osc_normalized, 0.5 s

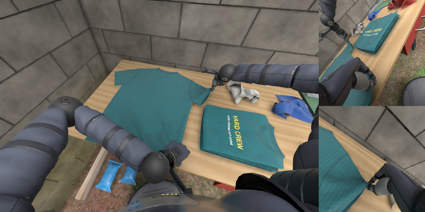R 607 -433 861, 0 0 -100, 83 -56 -1, 0, tips 15 39 126, 16 54 126, 7 45 63, -10 43 56, -22 42 51. L 238 -111 855, 0 0 -100, -55 83 0, 0, tips 15 -37 125, 17 -52 126, 6 -45 63, -10 -43 56, -22 -42 50. Base. Head -10 52. Camera 124 -14 1388, 61 -11 -79, -17 -99 0

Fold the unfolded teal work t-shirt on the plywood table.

[0.122, 0.243, 0.225, 0.002, 0.000, 0.099, 1.00, 0.000, 0.000, 0.000, 0.000, 0.000, 0.000, 0.000, 0.000, 0.000, 0.000, 0.000, 0.000, 0.000, 0.000, 0.000, 0.044, 0.086, 0.071, -0.038, 0.054, -0.008, 1.00, 0.000, 0.000, 0.000, 0.000, 0.000, 0.000, 0.000, 0.000, 0.000, 0.000, 0.000, 0.000, 0.000, 0.000, 0.000, 0.000, 0.000, 0.000, 0.000, 0.000]
